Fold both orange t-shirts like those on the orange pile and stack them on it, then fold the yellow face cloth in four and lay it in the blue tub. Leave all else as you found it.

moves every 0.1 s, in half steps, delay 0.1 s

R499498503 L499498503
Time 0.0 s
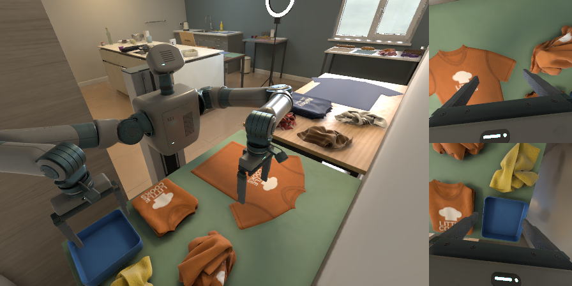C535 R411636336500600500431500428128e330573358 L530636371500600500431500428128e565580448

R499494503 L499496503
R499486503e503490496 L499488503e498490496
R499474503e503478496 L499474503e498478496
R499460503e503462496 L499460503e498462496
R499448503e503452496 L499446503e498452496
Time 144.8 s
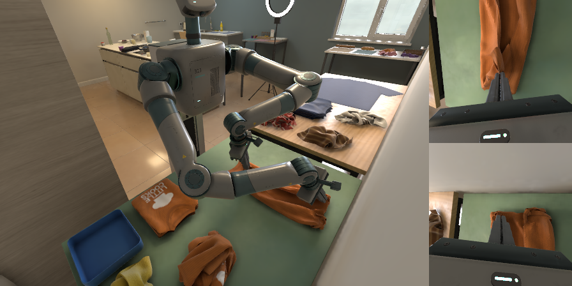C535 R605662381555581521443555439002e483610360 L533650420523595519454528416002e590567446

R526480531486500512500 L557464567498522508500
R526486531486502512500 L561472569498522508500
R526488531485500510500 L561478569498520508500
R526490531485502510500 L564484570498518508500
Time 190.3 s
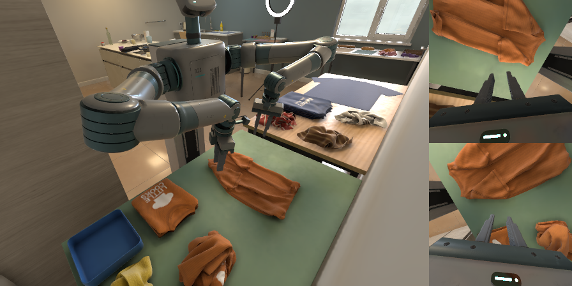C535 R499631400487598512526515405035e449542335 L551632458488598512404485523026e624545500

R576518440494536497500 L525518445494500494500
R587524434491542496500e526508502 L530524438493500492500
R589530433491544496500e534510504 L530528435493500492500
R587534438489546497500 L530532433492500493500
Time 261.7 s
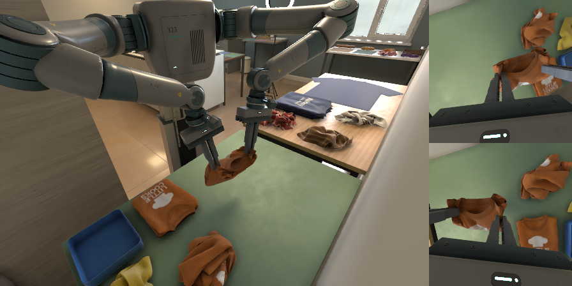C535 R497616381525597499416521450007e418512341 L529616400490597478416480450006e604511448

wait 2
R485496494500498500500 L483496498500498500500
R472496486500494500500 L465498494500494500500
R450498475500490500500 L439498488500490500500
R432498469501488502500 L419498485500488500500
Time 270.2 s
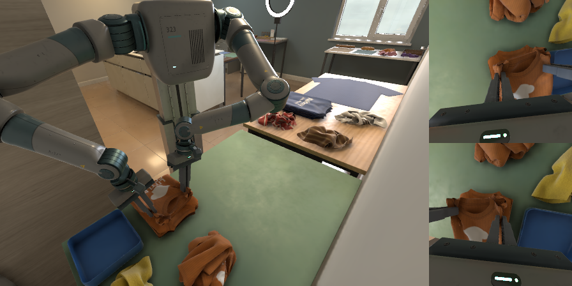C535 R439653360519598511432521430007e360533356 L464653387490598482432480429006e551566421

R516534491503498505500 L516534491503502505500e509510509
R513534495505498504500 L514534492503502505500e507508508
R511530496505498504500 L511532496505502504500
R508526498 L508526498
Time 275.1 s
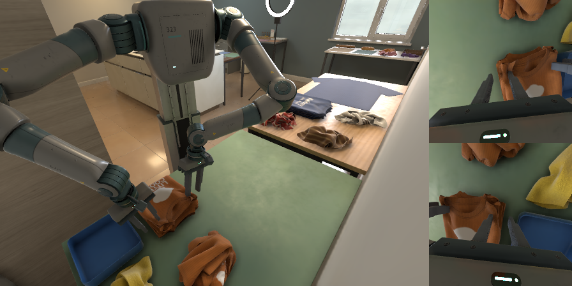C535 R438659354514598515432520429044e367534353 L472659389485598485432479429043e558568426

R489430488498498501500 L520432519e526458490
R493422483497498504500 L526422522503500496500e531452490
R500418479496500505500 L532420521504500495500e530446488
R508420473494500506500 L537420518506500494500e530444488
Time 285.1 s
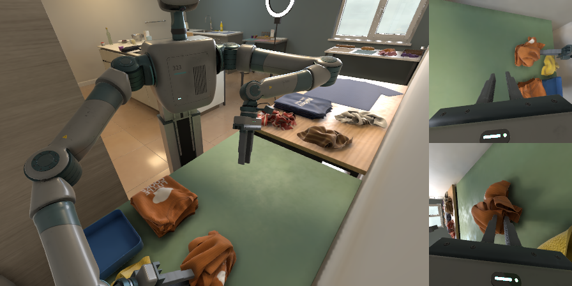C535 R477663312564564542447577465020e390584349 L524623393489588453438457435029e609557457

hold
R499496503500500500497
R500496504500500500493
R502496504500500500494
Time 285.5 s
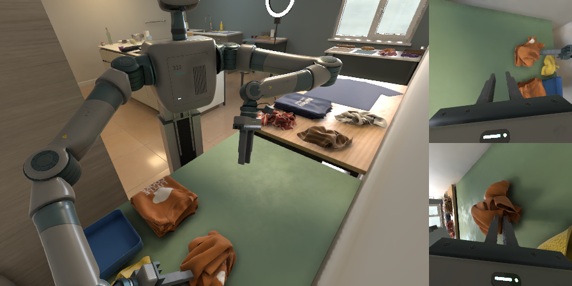C535 R476663312564564542447577464004e390584349 L524623393489588453438457435029e609557457

R502498504
hold
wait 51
R497480504
R497460504
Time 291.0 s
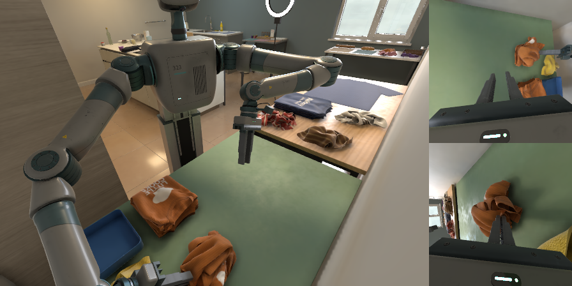C535 R477663312564564542447577464003e390584349 L524623393489588453438457435029e609557457

R497432506498498501500e481460490
R496414509497496504500
R500402512495492507500
R502398517492488511500
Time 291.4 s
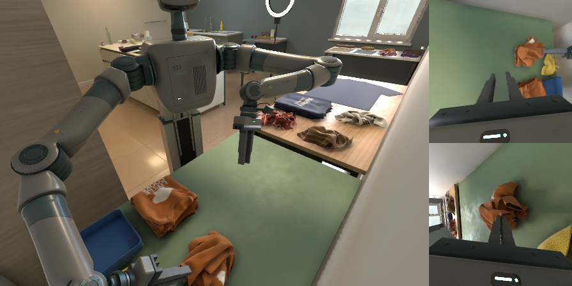C535 R476653313563565542446576463003e386579348 L524623393489588453438457435029e609557457

R512396521491484512500
R516400525492482514500e508434486
R517412527492484511500e513440486
R516430525494488510500
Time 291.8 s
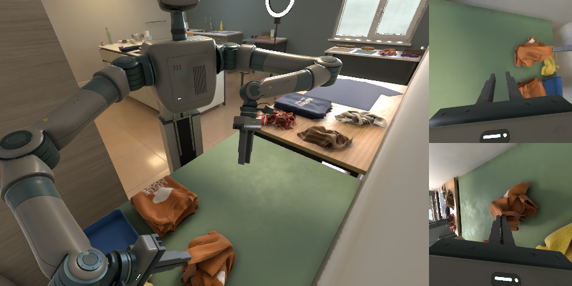C535 R478638316555571544444570455003e383568346 L524623393489588453438457434029e609557457

R511454519495492507500
hold
R503488505
hold
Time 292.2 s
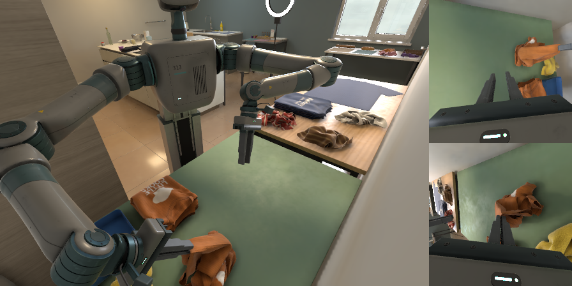C535 R479631318550575544444567451003e384561345 L524623394489588453438457435029e609557457

hold
hold
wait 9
R506478511499504503500
R512456518496510505500
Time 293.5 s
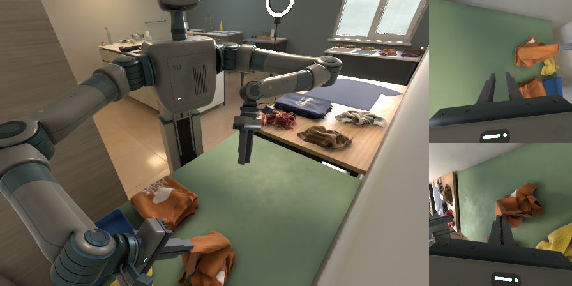C535 R479631318550575544444567451003e384561345 L524623393489588453438457435029e609557457

R521426530491516509500
R525404537489520513500
R529390544490524515500e480424504 Le501502502
R530386545491526516500
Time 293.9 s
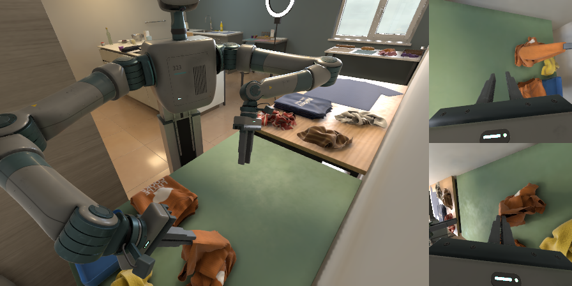C535 R482622321550578538438563453003e380555346 L524623393489588453438457435029e609557457

R530386545491528516500
R529384544491528516500
R527384545492530518500e509418504
R525382546492532518500e521410505
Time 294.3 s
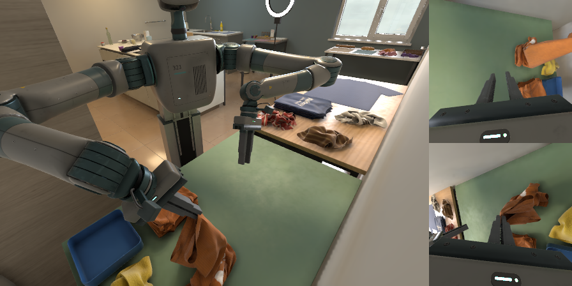C535 R487604328547584526426554460003e378543347 L524624393489588453438457434029e609557457

R523384546493534520500
R522386545493534520500
R520400539494532517500
R514418533496526514500
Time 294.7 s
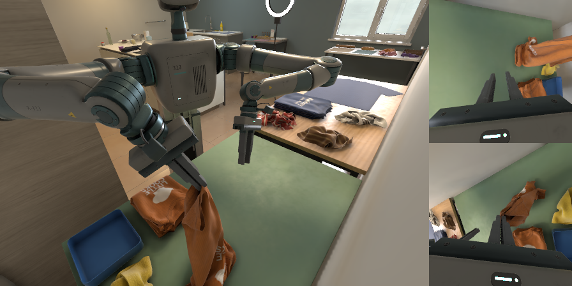C535 R490586335542590514415544472003e380528348 L524624394489588453438457434029e609557457

R507448521498516508500
hold
hold
hold
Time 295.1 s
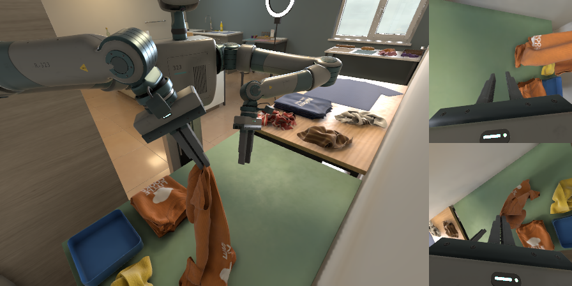C535 R492576339537592508409538481003e383520349 L524623394489588453438457435029e609557457

hold
hold
hold
hold
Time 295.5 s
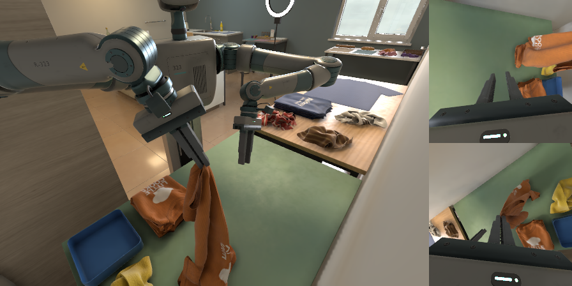C535 R492576339537592508409538482003e384520349 L524623393489588453438457435029e609557457

hold
B500501502
B502504513
B505509530
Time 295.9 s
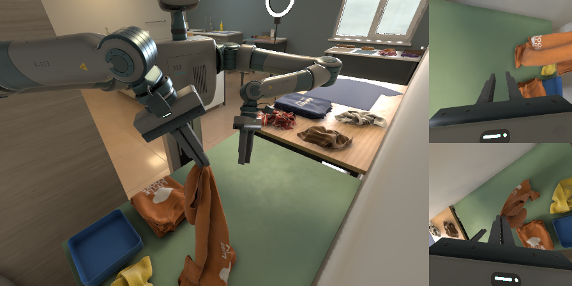C535 R492576339537592508409538481003e384520349 L524623394489588453438457434029e610557457

B508514548
B509518559
B509519564
B509518560
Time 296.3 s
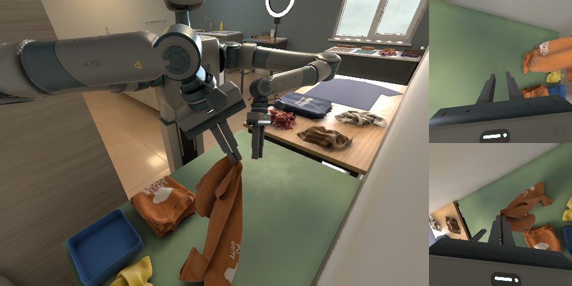C535 R516576344536592513412538471003e408520342 L541624403495588453446458427029e619557477

B507514549
B505509532
hold
hold
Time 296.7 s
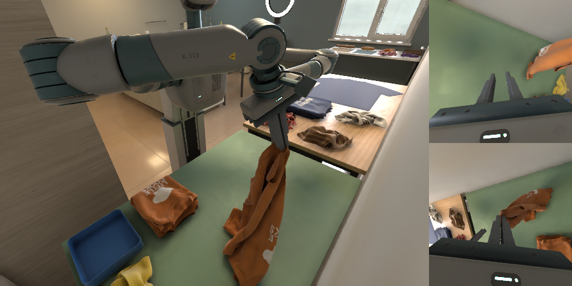C535 R544576356533593517417538459003e436520337 L561624417501588452457457421029e626557500

R494498497
hold
hold
hold
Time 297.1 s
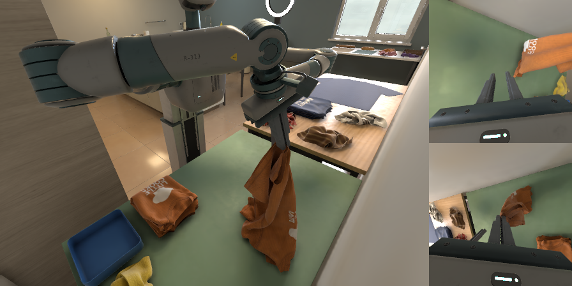C535 R544575355534592517418538458003e436520337 L560623417502588452457457420029e626557501

hold
hold
hold
hold
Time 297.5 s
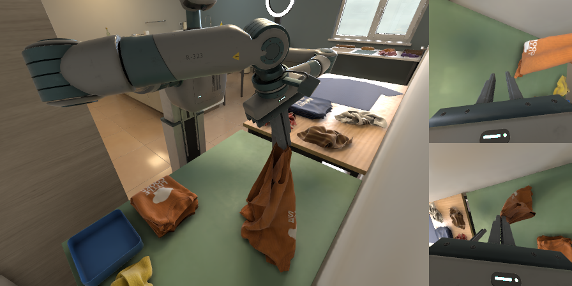C535 R544575356534592517417538458003e437520337 L561624417502588452457457420029e626557501

hold
hold
hold
hold
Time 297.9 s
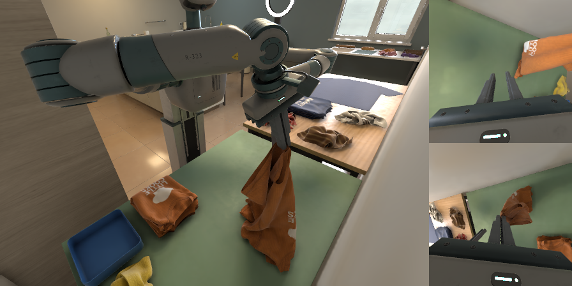C535 R544575356534592517417538458003e436520337 L560623417502588452457457420029e626557501

hold
hold
hold
hold
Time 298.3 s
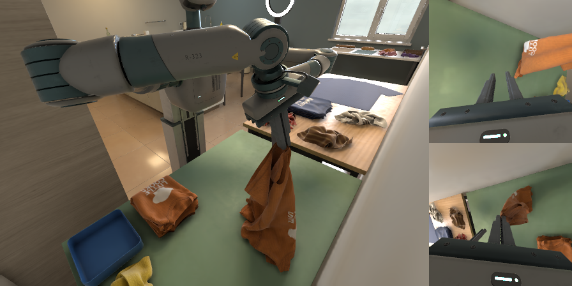C535 R544575355534592517417538458003e436520337 L560623417502588452457457420029e626557501

hold
hold
hold
hold
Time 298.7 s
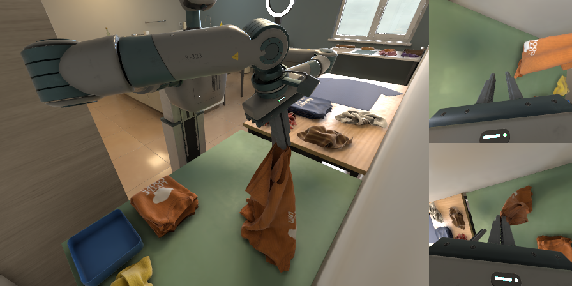C535 R544575355534592517417538458003e436520337 L560623417502588452457457420029e626557501

hold
hold
hold
hold
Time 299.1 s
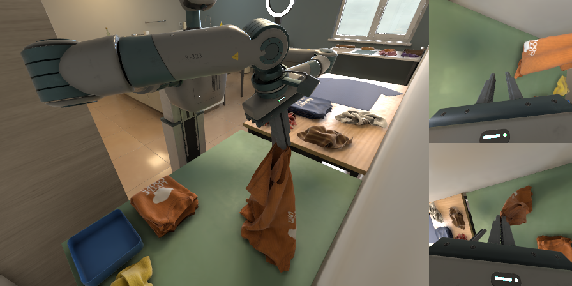C535 R544575356534592517417538458003e436520337 L560623417502588452457457420029e626557501

hold
hold
hold
hold
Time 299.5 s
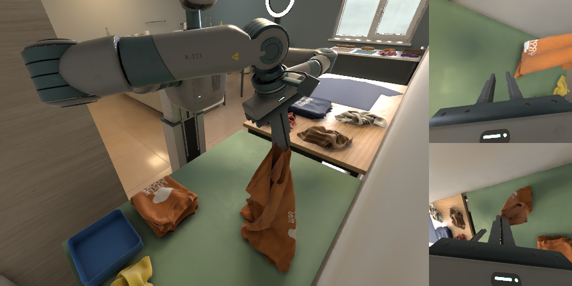C535 R544575356534592517417538458003e436520337 L560623417502588452457457420029e626557501

hold
hold
R498488505500506500500 L501496502496502502500
R500478509500514500500 L504492500494506506500
R501462513499524503500 L508486498490510510500
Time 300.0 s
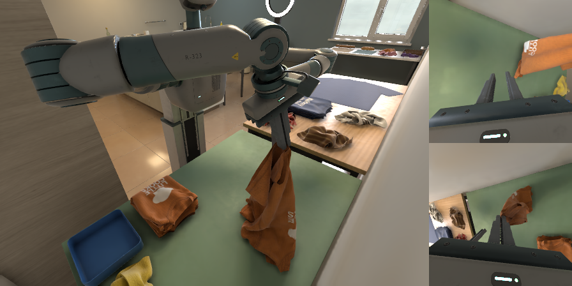C535 R544575356534592517417538459003e436520337 L560623417501588452457457421029e626557501

R501450518499530503500 L511482499486512512500
R501444518498534505500 L511480499484514513500
R501440518500536504500 L512480498483516514500
R501442518500538504500 L511480496484516516500
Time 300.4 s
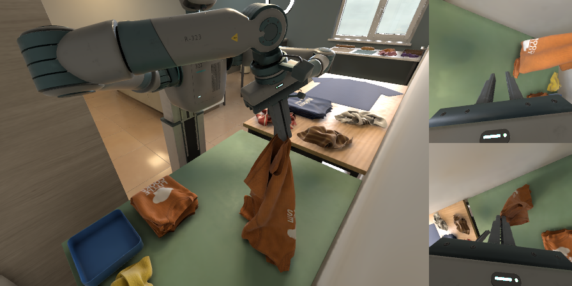C535 R544569357535593512412537471003e437515338 L562621416493584447455450426029e628558510

R499440519499538503500 L511480496484516516500
R499440519499538503500e515444524 L511480496484516516500
R499440519498538505500 L511480496484516516500
R499440519500538504500 L511480496484516516500
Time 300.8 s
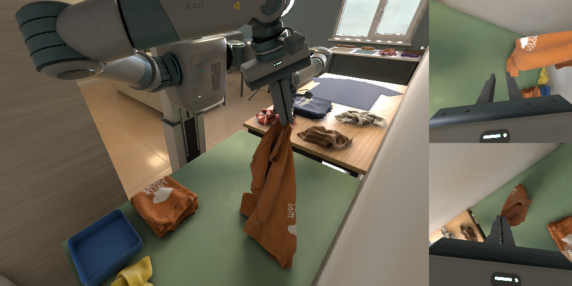C535 R544560360535594505407535490003e438507341 L564619415482579441453440435029e629559521

R501440518500538504500 L511480496484516516500
R501442518499538503500 L511480496484514516500
R500442516499536503500 L510480497484514516500
R498450517499532503500 L510482497484512513500
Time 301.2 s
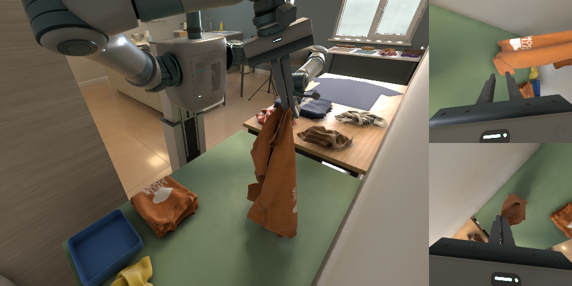C535 R545551362532595497406532510003e440499346 L566616414470571437454431445029e629559530

R496458514499526503500 L506486499488510511500e499494523
R499472510 L504490498492506507500
L502494499495504503500
L499496498
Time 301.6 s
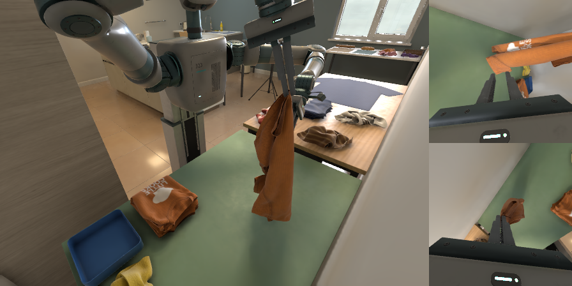C535 R545544365530595492408531524003e443493349 L567613414461564434456424452029e629558535

R498496501500502500500
R496498502
hold
hold
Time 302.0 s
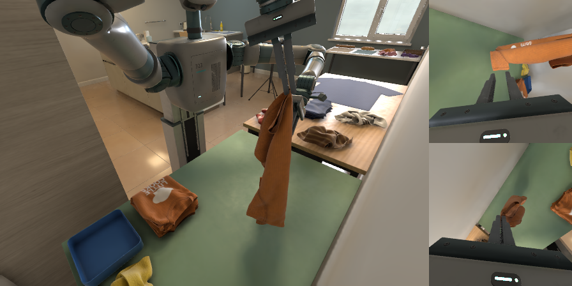C535 R545543365530595492408531526003e443492350 L568613414461563433455423454029e629558535

hold
hold
R497498499 L496498500
hold
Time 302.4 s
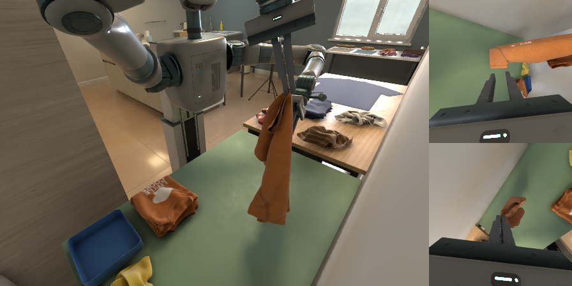C535 R545543365530595492408531526003e443492350 L568613414461563433455423454029e629558535

hold
hold
hold
hold
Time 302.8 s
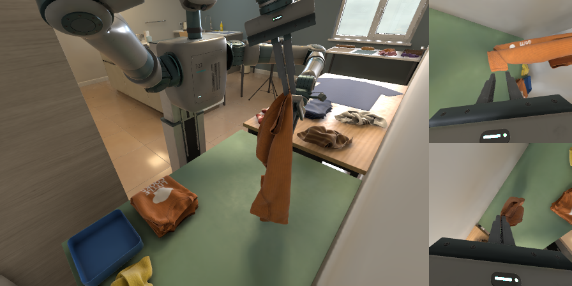C535 R545543364530595492408531526003e443492350 L567613414461563433455423454029e629558535

hold
hold
hold
hold
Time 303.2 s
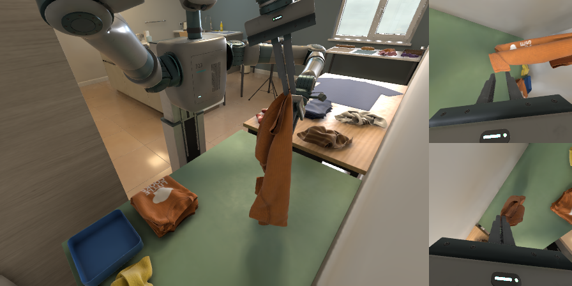C535 R545543364530595492408531526003e443492350 L567613414461563433455423454029e629558535

hold
hold
hold
hold
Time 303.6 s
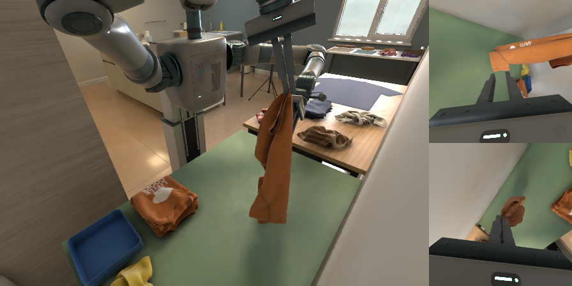C535 R545543364530595492408531526003e443492350 L567613414461563433455423454029e629558535

hold
hold
hold
hold
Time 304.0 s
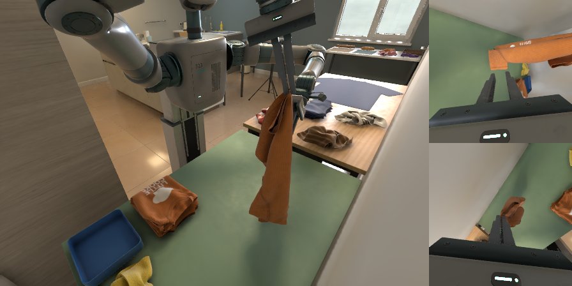C535 R545543364530595492408531526003e443492350 L567613414461563433455423454029e629558535

hold
hold
hold
hold
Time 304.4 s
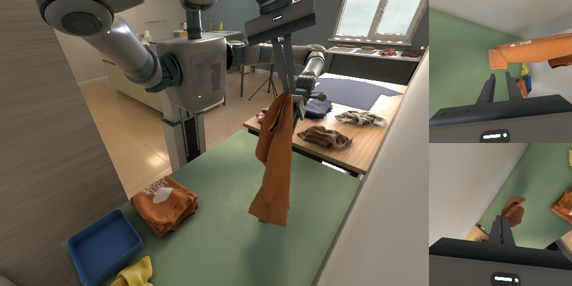C535 R545543364530595492408531526003e443492350 L567613414461563433455423454029e629558535

hold
hold
hold
hold
